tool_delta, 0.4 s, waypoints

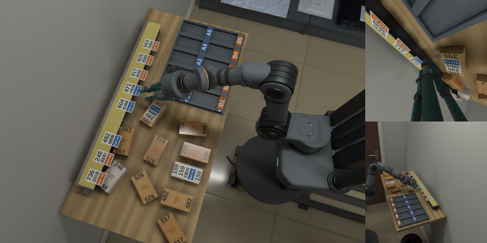R -140 1002 482, -72 68 15, 66 73 -15, 26. Camera 1028, 0 94 34, 100 0 0

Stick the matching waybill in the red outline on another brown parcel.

R512498521502508506500
